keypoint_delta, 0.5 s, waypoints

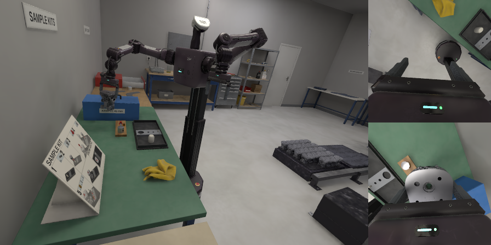R -499 385 1274, -9 99 -9, -99 -7 14, 103. L 207 216 974, 0 100 0, -75 0 67, 110. Base. Camera 661, 5 38 92, 99 -14 0

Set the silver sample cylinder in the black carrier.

R664537433499496535533508481 L501500500499500500499500500 B500500500
